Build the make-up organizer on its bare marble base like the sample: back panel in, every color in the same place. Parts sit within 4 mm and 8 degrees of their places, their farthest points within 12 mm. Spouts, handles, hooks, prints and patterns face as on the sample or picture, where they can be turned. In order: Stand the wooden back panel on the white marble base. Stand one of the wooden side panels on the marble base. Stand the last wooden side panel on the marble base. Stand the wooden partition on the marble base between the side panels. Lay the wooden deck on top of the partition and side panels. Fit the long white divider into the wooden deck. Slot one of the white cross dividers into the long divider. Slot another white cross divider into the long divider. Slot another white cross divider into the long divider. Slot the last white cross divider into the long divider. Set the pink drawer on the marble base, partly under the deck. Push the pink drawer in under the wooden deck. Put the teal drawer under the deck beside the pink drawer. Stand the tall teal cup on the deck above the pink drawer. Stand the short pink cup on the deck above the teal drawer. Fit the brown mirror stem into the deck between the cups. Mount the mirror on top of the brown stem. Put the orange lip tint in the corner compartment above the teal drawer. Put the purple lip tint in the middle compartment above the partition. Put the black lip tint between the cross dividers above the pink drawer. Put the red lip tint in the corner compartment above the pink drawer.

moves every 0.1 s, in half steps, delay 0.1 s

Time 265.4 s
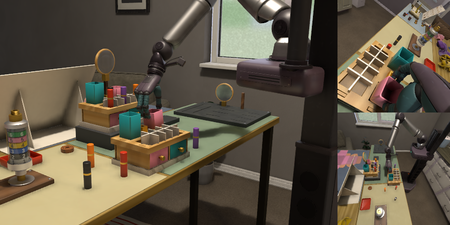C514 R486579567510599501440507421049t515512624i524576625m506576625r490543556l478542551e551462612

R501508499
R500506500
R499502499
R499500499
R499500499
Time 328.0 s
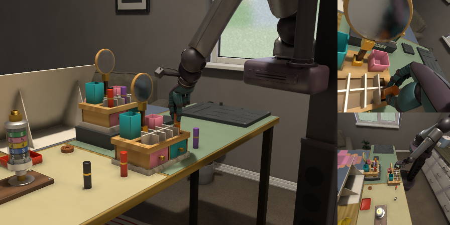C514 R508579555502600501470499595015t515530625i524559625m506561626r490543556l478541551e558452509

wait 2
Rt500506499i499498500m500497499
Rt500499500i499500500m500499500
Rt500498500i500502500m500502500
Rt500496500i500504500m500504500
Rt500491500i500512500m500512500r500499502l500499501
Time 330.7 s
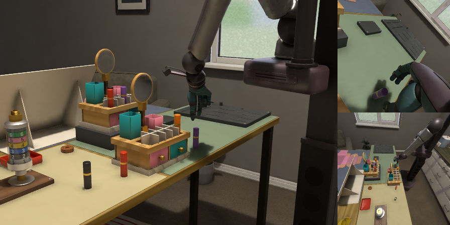C514 R526585580500600500531500595048t515515625i524578626m506578625r490541566l479539560e546454520

R510530510
hold
hold
hold
hold
R500522500t500505500i500494500m500495500
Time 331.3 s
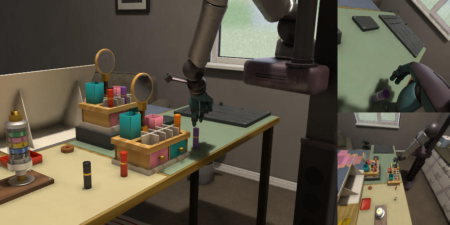C514 R527590582500600500533500594048t515515625i524578626m506578625r490541566l479539560e542460521

R500544500
R500556500t500505500i500494500m500495500
R500550500t500505500i500494500m500495500
R501534499t500505500i500494500m500495500
Rt500505500i500494500m500495500
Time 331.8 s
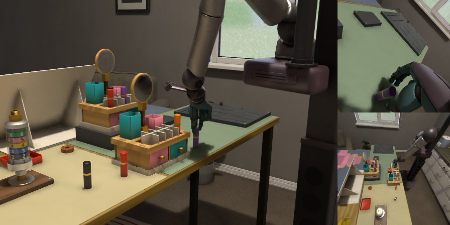C514 R527599582500600500533500594032t515523625i524569626m506570625r490541566l479539560e537468519

Rt500505500i500494500m500495500
Rt500505500i500494500m500495500
Rt500505500i500494500m500495500
Rt500505500i500493500m500495500
Rt500503500i500493500m500495500
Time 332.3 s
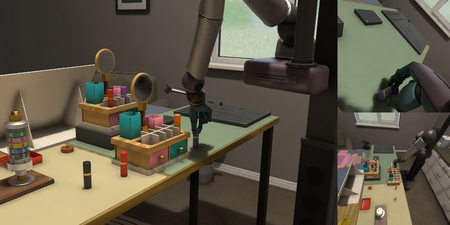C514 R527600582500600500533500594018t515529625i524560626m506563626r490541566l479539560e537469519

Rt500500499i499499499m500495499
Rt501507498i499496498m500498499
Rt501514496i499495498m500498498r500500498l500500498
Rt501516496i499494498m500497498r500500497l501500497
R501498501t501512497
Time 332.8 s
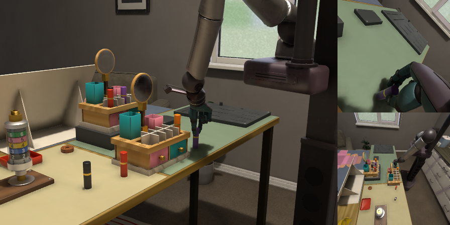C514 R527600582500600500533500594015t515530624i525559626m506562625r490541564l479539558e537469519

R501490501t501510498r500500497l501501497
R501480501r500500497
R503470500l500500498
R503466500r500500497l500500498
R503474500
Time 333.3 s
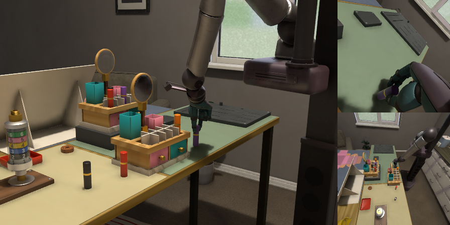C514 R527596582500600500533500594015t514530625i524559626m506562625r490541560l479540554e539466520

Rt502510497r500501497l500501498
hold
hold
Rt502511497r499501498l500501498
hold
R501486501
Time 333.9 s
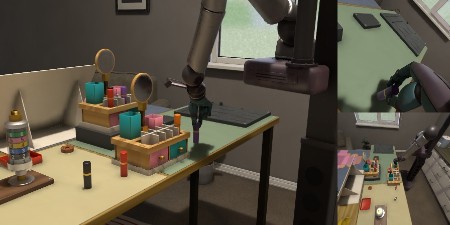C514 R527594582500600500533500594015t515530624i524559626m506561625r490542556l478542551e540464520

R501462499i498493498m500495498r500501500
R500430497500494500500t502512497r500501500
R497402492500488500500e560412509
R491384483500482500500e580398511
R482376472501478501500e592396512
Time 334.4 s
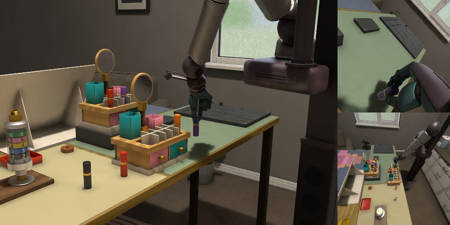C514 R526585581500600500531500595015t515530624i524559626m506561625r490543556l478542551e545456520

R473378459501474501500t501513496i499492497
R462384443503474500500t502514496i499491497m500494498
R450400427501474499500
R439418413501474499500t502514496
R431438401500474500500
